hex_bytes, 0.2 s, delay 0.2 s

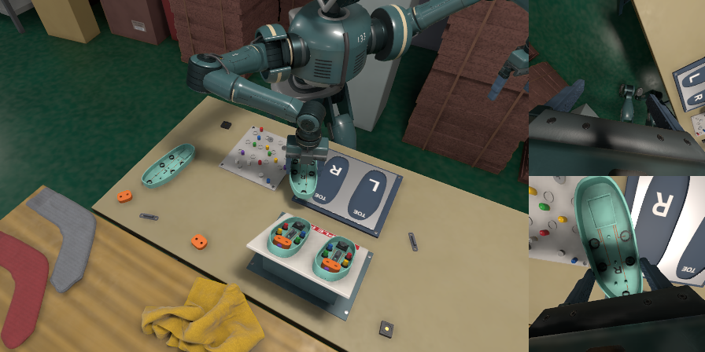R 108 809 682, -1 100 0, 99 1 -11, 79. L 673 627 810, -1 100 0, -96 -1 -29, 110. Base. Camera 897, -1 77 63, 100 1 0

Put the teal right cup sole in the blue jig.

88E90D87A8157FC98F5F6800800800800800800000800800800
